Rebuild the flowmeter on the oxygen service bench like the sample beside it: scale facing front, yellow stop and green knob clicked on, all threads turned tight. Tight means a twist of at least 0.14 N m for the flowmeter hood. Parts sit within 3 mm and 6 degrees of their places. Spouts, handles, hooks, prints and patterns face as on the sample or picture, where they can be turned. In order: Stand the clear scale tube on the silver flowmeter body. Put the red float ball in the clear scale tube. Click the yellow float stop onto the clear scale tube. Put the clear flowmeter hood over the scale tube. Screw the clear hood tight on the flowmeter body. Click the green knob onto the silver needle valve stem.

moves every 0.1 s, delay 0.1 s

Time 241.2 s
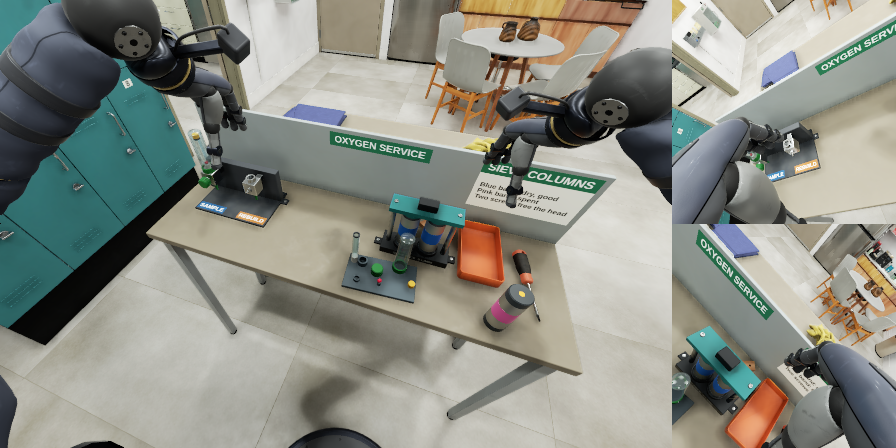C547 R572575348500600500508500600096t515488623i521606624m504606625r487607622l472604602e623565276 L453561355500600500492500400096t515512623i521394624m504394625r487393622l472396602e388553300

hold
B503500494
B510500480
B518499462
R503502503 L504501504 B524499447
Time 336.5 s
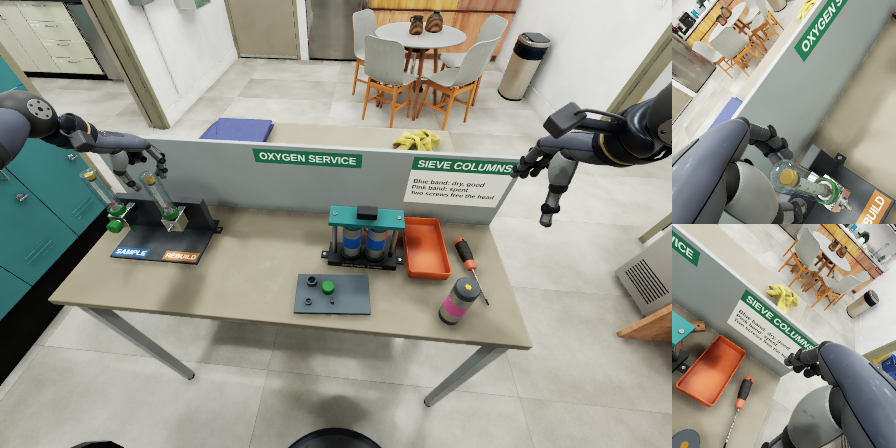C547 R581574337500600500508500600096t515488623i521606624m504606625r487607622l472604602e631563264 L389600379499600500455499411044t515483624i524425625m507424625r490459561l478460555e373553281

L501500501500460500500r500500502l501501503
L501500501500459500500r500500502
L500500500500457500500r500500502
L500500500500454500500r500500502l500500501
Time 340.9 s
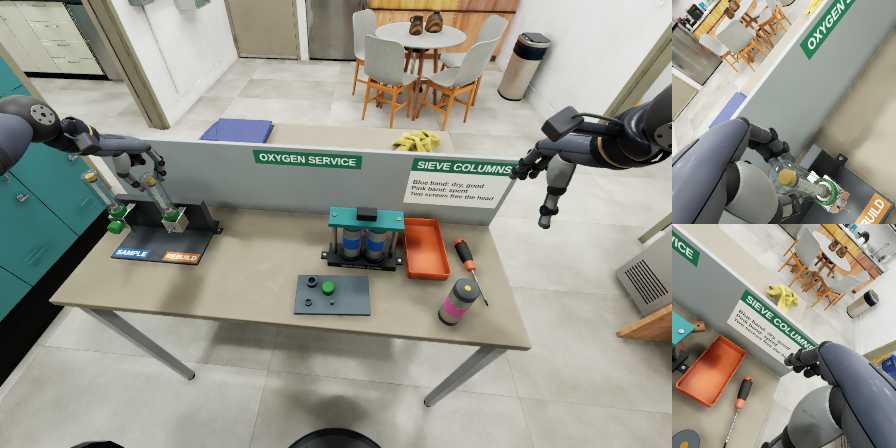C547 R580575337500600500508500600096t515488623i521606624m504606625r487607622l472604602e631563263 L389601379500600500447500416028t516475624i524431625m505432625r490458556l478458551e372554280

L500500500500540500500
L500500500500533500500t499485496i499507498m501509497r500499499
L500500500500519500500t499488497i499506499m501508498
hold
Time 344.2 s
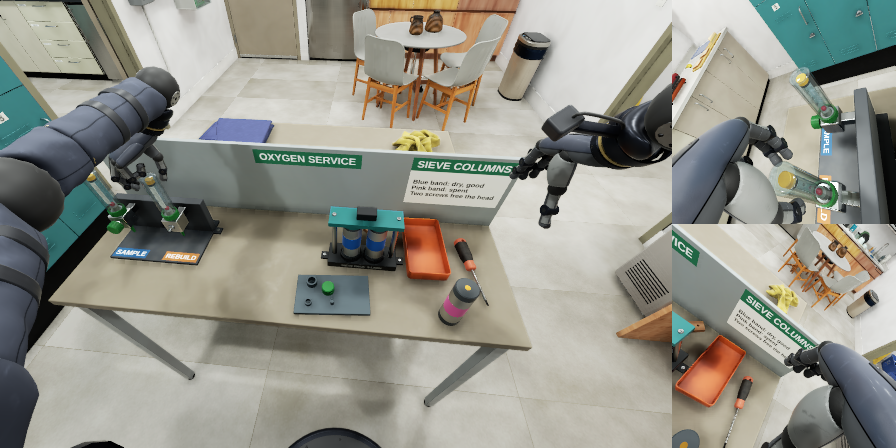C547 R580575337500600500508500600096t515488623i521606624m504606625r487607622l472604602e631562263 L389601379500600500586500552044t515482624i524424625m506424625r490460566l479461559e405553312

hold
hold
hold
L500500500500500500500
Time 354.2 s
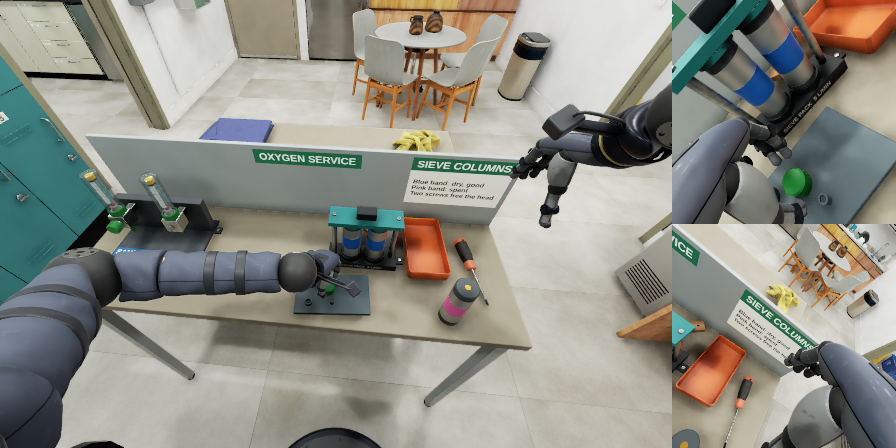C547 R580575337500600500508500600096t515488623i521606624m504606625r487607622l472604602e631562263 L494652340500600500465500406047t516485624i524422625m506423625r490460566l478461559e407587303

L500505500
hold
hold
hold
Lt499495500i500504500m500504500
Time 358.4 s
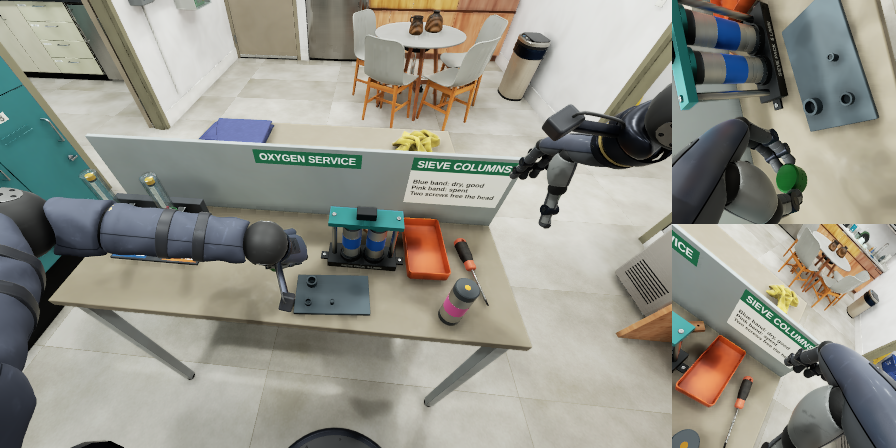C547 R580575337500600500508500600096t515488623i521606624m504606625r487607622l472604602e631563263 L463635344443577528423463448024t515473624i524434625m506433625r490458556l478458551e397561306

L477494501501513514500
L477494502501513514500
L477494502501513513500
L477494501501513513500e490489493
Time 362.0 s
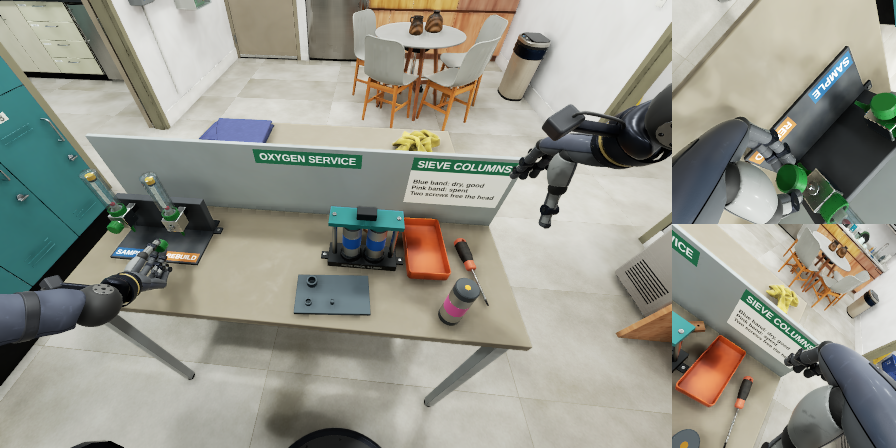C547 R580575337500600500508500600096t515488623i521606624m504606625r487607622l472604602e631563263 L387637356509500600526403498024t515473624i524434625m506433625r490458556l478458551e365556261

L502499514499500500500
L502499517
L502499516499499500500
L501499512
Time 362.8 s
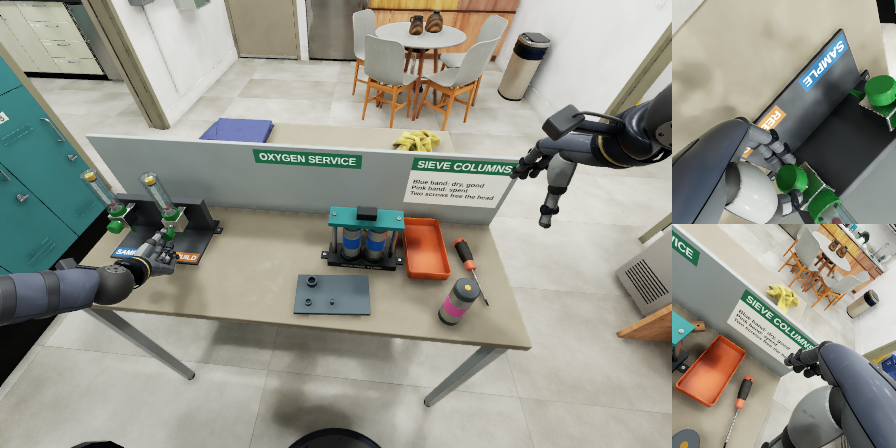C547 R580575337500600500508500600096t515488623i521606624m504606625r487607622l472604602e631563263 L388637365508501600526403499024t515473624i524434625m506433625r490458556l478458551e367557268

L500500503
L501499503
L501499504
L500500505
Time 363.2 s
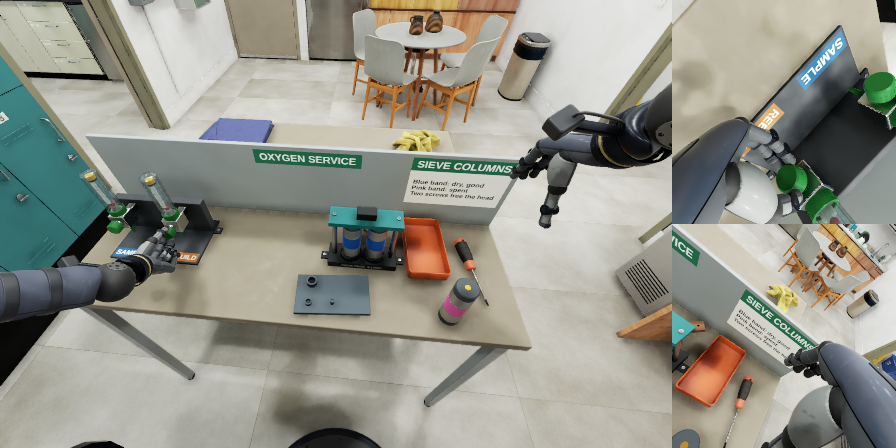C547 R580575337500600500508500600096t515488623i521606624m504606625r487607622l472604602e631562263 L388637366508501600526403499024t515473624i524433625m506433625r490458556l478458551e367557269

L500500505t503481495m499511496r499499500
hold
hold
hold
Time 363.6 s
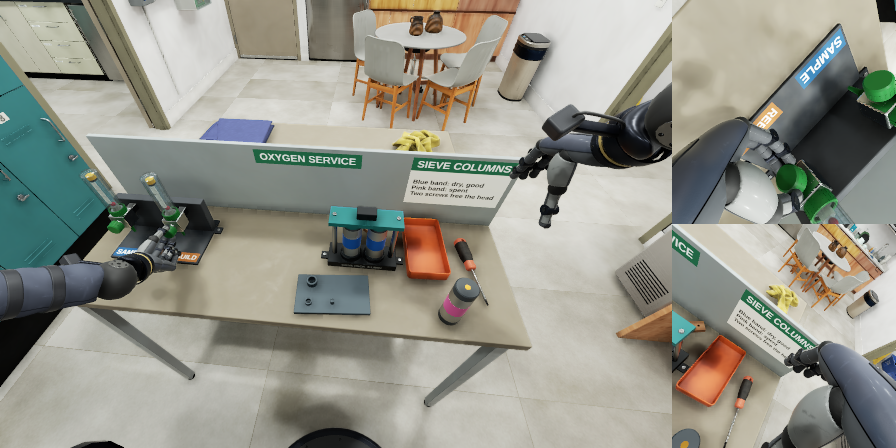C547 R580574338500600500508500600096t515488623i521606624m504606625r487607622l472604602e631563263 L388637367508502600526403499024t516473624i524434625m506434625r490457556l478458551e368557271

Lt503471489i498515496m500515494
L500500504t504462483i497519494m500519491
L501500505t505461482i497520493
L501499507t505460482i497520493m499520491
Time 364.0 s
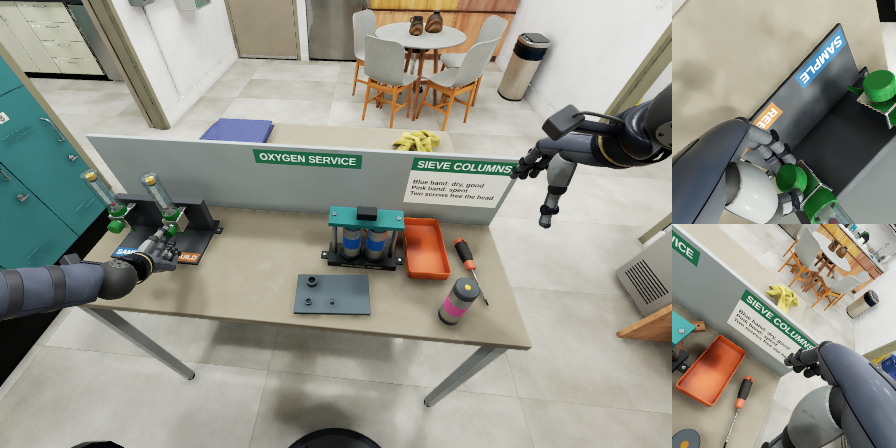C547 R580574338500600500508500600096t515488623i521606624m504606625r487607622l472604602e631563263 L388637368508502600526403499023t516472624i524434625m506434625r489457556l478458551e368557271

L501499509t504461482i497521493
L501499510
L501500512
L501499513
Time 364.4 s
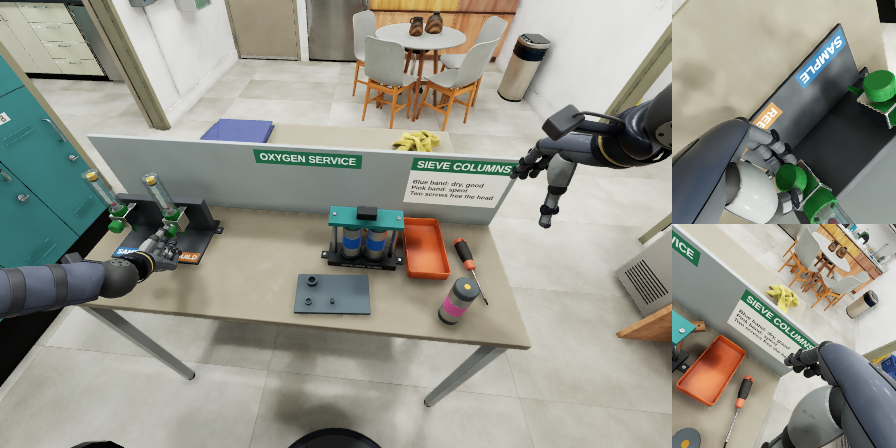C547 R580574338500600500508500600096t515488623i521606624m504606625r487607622l472604602e631563264 L388637368508502600525403500022t516472624i525435625m505435624r489457556l478458551e368557272

L502499514
L502499516
L502499518
L502499519
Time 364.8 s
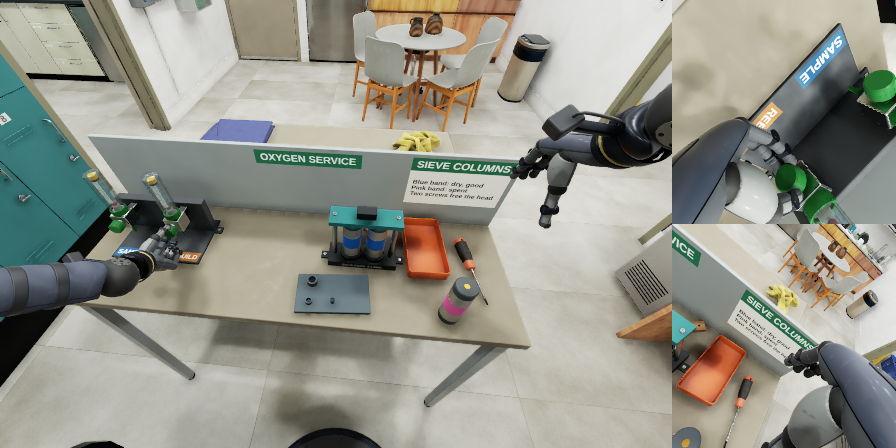C547 R580574338500600501508499600096t515488623i521606624m504606625r487607622l472604602e631563265 L388637369508502600525403500022t516473624i525435625m505435624r489457556l478458551e368558273

hold
hold
L501499513t503465485i496516494m500516494
L501499508t502469488i497514495m500514495
L501499504t502472490i497513496m500512496
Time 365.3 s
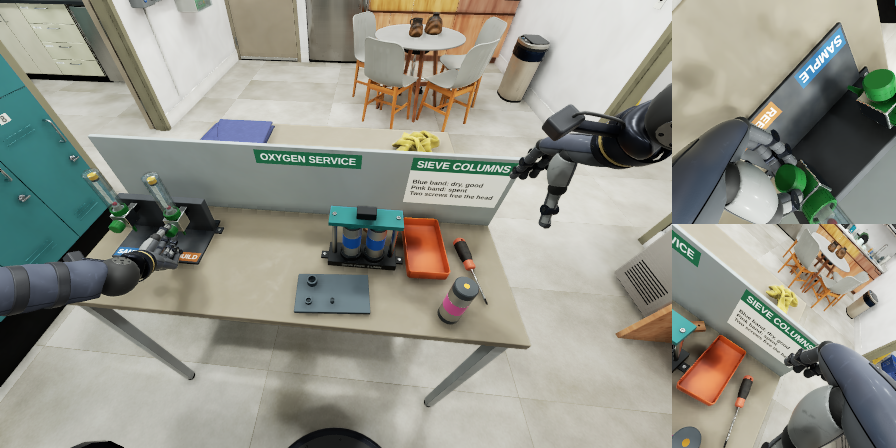C547 R580574338500600501508499600096t515488623i521606624m504606625r487607622l472604602e631563265 L388637370508502600525403500023t516473624i525435625m505435624r489457556l478458551e368558273

L501499500t502474491i498512496m500511496
L501499499t502475492i498511497
R500500501 L501499497t501477493m501511496
Lt501478493i498511497
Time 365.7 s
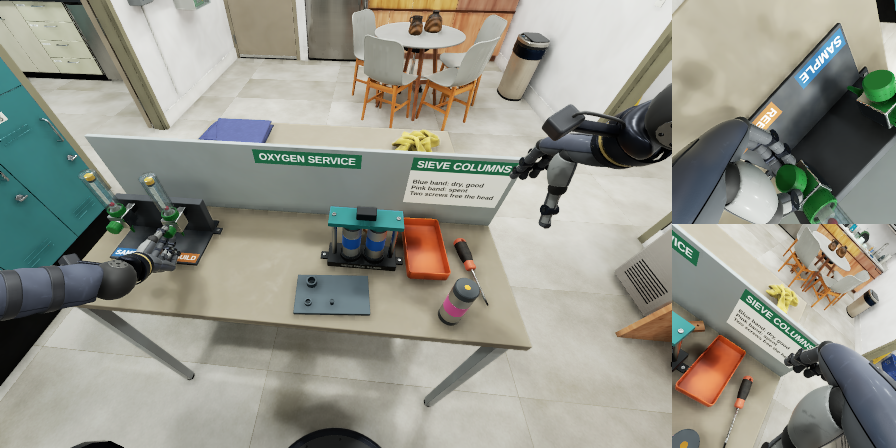C547 R581575337500600500508500600096t515488623i521606624m504606625r487607622l472604602e631563263 L388637367508502600526403499024t516473624i524434625m505435625r489457556l478458551e368557270

L500500498
R500500499 Lt501479494m500511496
Li498511497
L500499499
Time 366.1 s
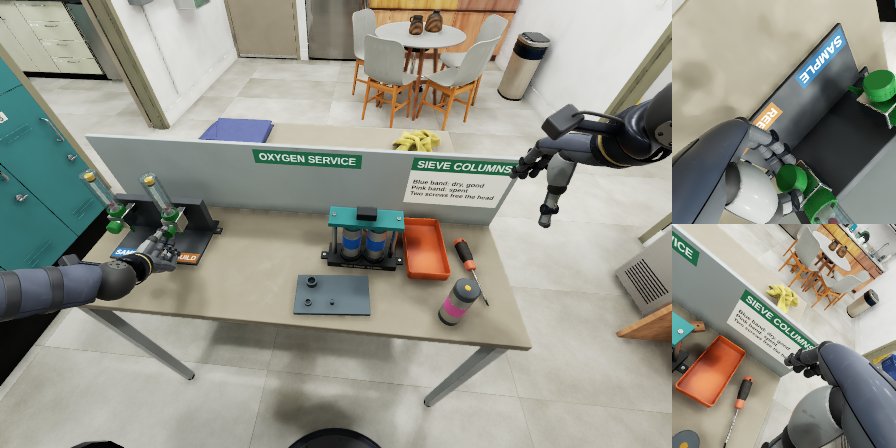C547 R580575338500600500508500600096t515488623i521606624m504606625r487607622l472604602e631563263 L388637367508502600525403499024t516473624i524434625m506434625r489457556l478458551e367557269

hold
Lm499511496
hold
Lt501482495i499509498m500509497
Lt500493498i499504499m500504499
L500500498t500501500i500499500m501500500
Lt500502500i500498500m500498500
Lt500503500i500497500m500497500
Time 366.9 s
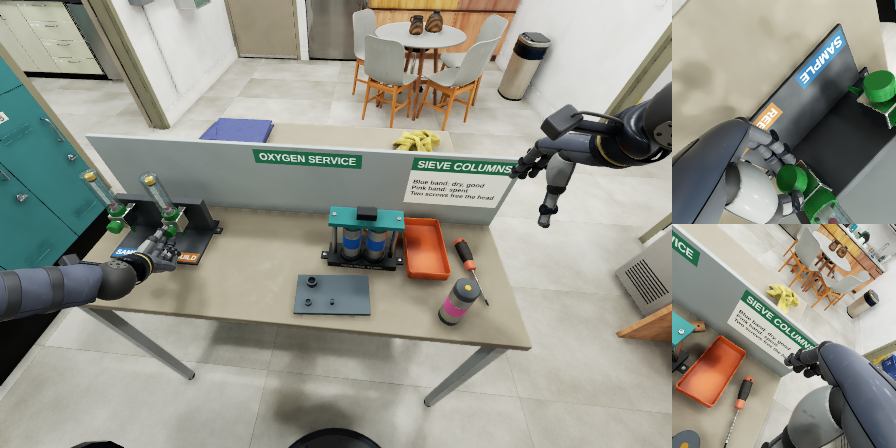C547 R580575338500600500508500600096t515488623i521606624m504606625r487607622l472604602e631563263 L388637367508502600526403499027t516475625i524433626m506433626r489457556l478458551e367557269

Lt500503500i500496500m500496500
Lt500510500i500491500m500490500r500502503l500501503
Lt499510500i500490500m500490500r501503504
Lr500502506l501502506
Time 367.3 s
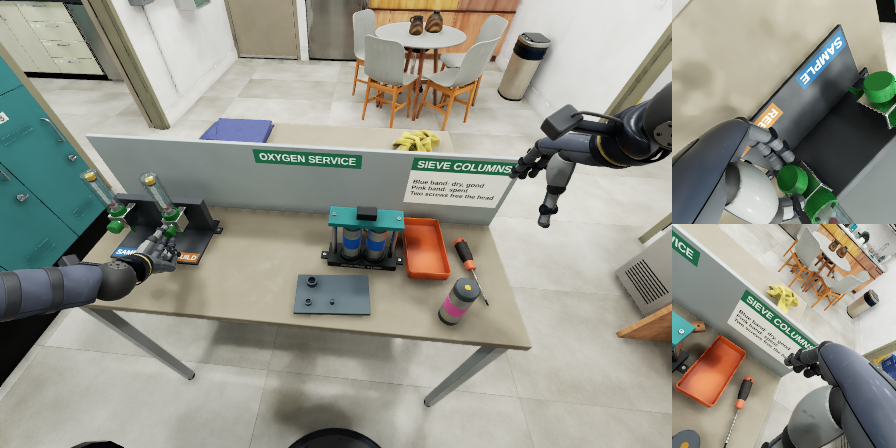C547 R580575338500600500508500600096t515488623i521606624m504606625r487607622l472604602e631563263 L388637367508501600526403499040t516481625i524426626m506426626r490458557l478459552e367557270

Lt499503500l501501504
Lr500500503l500500503
Lr500500502l500500502
Lr500500502
Lr500500502
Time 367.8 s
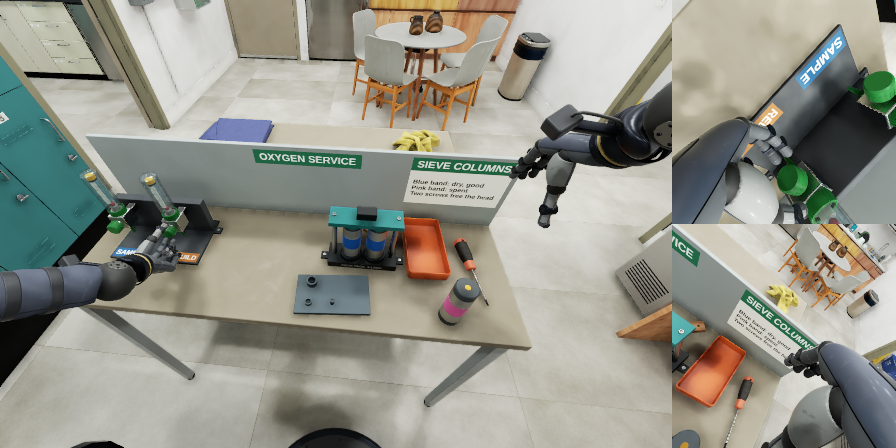C547 R580575338500600500508500600096t515488623i521606624m504606625r487607622l472604602e631563263 L388637367508501600526403499051t515486625i524420626m506421626r490460564l478460558e367557270

Lr500500502l501500501
Lr500500502
hold
L499500493l500501501
L499500485
L498499478
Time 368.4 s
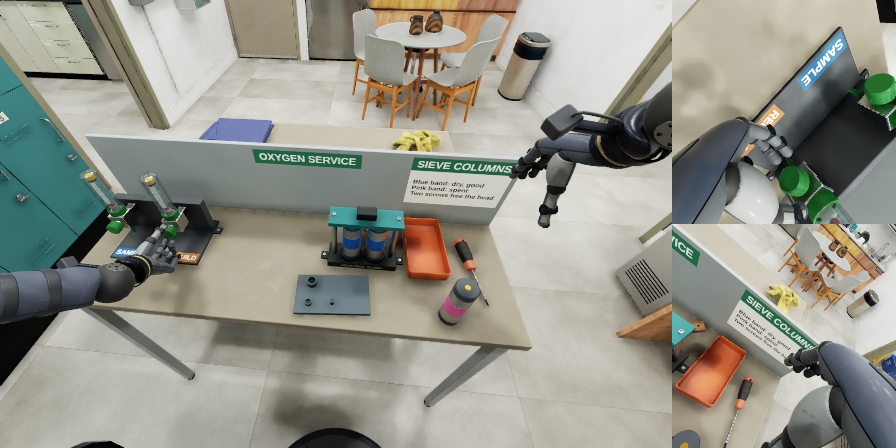C547 R580575338500600500508500600096t515488623i521606624m504606625r487607622l472604602e631563263 L388637365508502600526403499051t515486625i524420626m506421626r490460566l479461559e367557268

L498499474
L498500475
L498500478
L498500483
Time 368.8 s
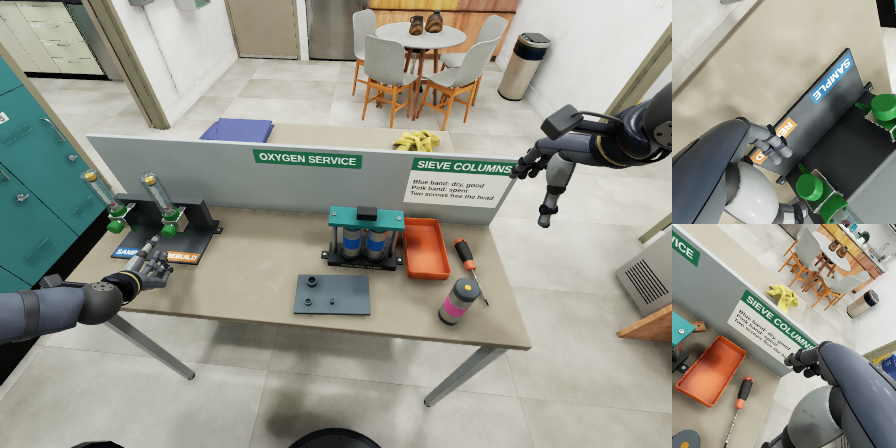C547 R580575338500600500508500600096t515488623i521606624m504606625r487607622l472604602e631563263 L387637354508502600526403499051t515486625i524420626m506421626r490460566l478461560e364556261

L499500487
L500500493
hold
L500500500
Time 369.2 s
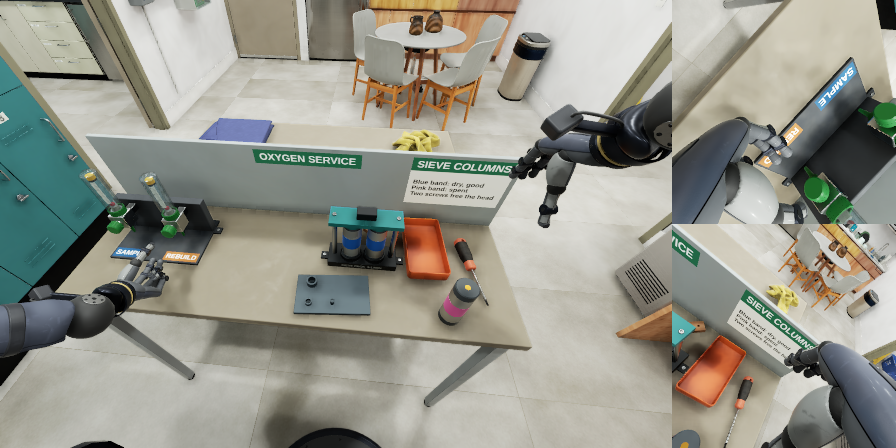C547 R580575338500600500508500600096t515488623i521606624m504606625r487607622l472604602e631563263 L387637350508501600526403499051t515486625i524420626m506421626r490460566l478461560e363555257

hold
hold
hold
hold
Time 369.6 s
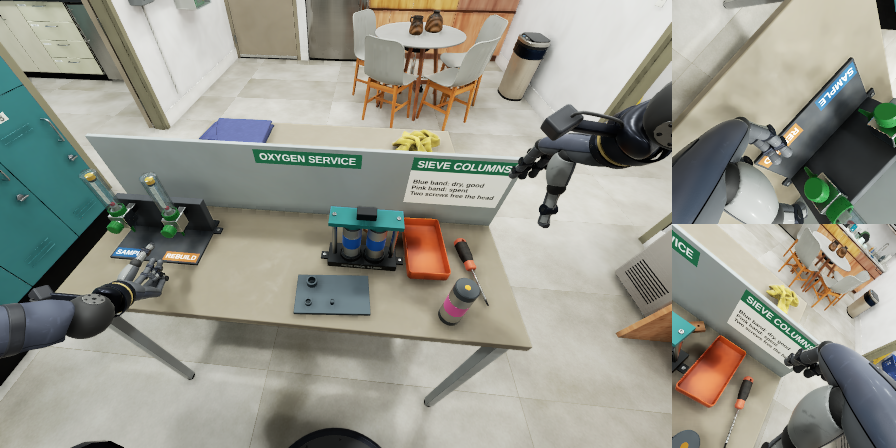C547 R580575338500600500508500600096t515488623i521606624m504606625r487607622l472604602e631563263 L387637350508501600526403499051t515486625i524420626m506421626r490460566l478461560e363555256

hold
hold
hold
hold
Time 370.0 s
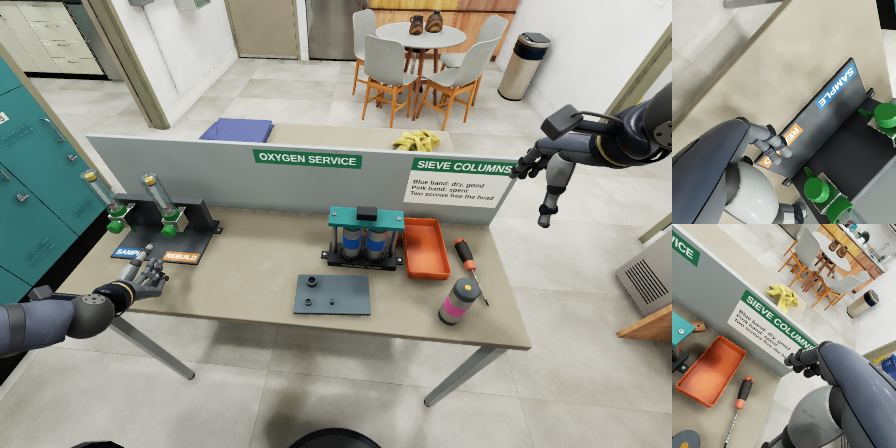C547 R580575338500600500508500600096t515488623i521606624m504606625r487607622l472604602e631563263 L387637350508501600526403499051t515486625i524420626m506421626r490460566l478461560e363555256

done
